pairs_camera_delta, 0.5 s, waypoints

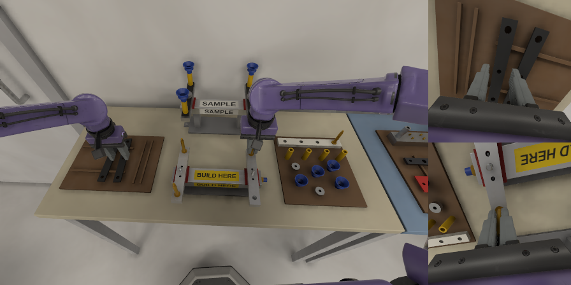R 121 18 633, 0 61 79, -100 -3 3, 9. L -319 43 675, 0 61 79, -100 3 -3, 37. Base. Camera 1464, 0 -61 -79

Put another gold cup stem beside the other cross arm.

R: position x=+0 y=-1 z=-1 rotation rx=+0.0 ry=-0.5 rz=-0.7 grip=+15 | L: position x=+0 y=+0 z=-1 rotation rx=+0.2 ry=+0.3 rz=+0.2 | base forward=+0 left=+0 turn_left=-0.1
